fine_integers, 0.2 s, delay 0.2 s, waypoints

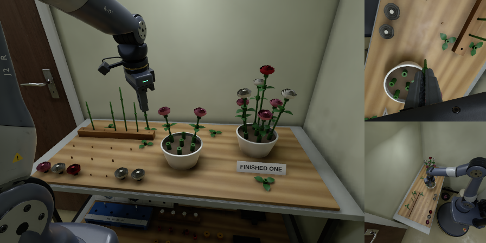R 466 -128 222, 13 -1 -99, 86 50 10, 5. Base. Camera -108 -255 477, 88 1 -48, -1 -100 -4
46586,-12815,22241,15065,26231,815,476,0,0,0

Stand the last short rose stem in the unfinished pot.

40857,-20394,22756,15281,26526,574,37,-40,18,0
